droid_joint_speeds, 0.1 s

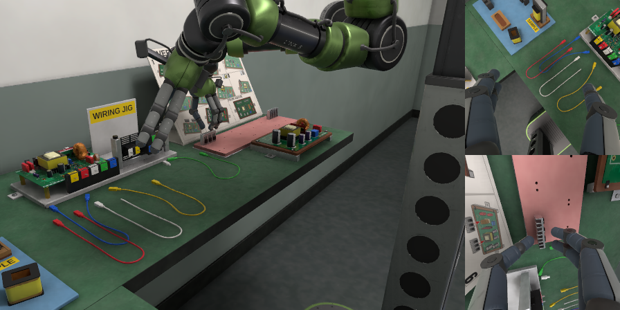R joints -33 20 64 -18 -60 -141, 530 56 72, -18 0 -98, -98 -1 18, 26, tips 0 -22 145, 12 22 147, -12 21 146. L joints 70 -21 128 45 -95 64, 283 489 214, 30 40 -87, 73 -68 -6, 126, tips 0 75 145, 12 -74 147, -12 -74 147. Torso joints 837. Base. Camera -206 908 418, 56 -74 -37, -80 -60 1

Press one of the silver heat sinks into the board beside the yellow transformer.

[0.00, 0.04, -0.18, -0.03, 0.13, 0.05, 0.83, 0.000, 0.000, 0.000, 0.000, -0.014, -0.001, 0.000, -0.014, 0.000, 0.00, 0.00, 0.00, 0.00, 0.00, 0.00, 0.00, 0.000, 0.000, 0.000, 0.000, 0.000, 0.000, 0.000, 0.000, 0.000, 0.000, 0.000, 0.000, 0.00]
